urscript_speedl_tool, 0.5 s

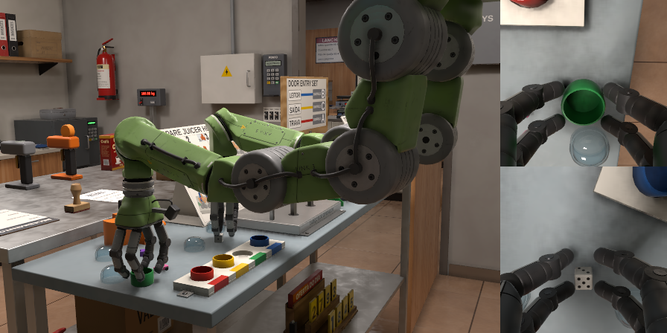R -67 347 1259, 0 100 0, -12 0 -99, 18, tips 18 -16 147, 18 18 147, -18 18 147, -18 -17 147. L -218 350 985, 0 100 0, -49 0 -87, 36, tips 18 25 146, 18 -26 146, -18 -26 146, -18 26 146. Base. Camera 1241, 0 15 99, 100 2 0

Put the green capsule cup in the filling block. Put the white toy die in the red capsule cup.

speedl(in_tool([0.000, 0.000, 0.002, 0.00, 0.00, 0.00]), a=5) # right
rq_move(255) # right
set_thumb([0.000, 0.022, 0.000]) # right
set_index([0.000, -0.018, 0.000]) # right
set_middle([0.000, -0.016, 0.000]) # right
set_ring([0.000, 0.019, 0.000]) # right
speedl(in_tool([-0.001, 0.000, 0.002, 0.00, 0.00, 0.00]), a=5) # left
rq_move(234) # left
set_thumb([0.000, -0.014, -0.005]) # left
set_index([0.000, 0.025, -0.010]) # left
set_middle([0.000, 0.025, -0.010]) # left
set_ring([0.000, -0.024, -0.010]) # left
set_base([0.000, 0.000, 0.000])
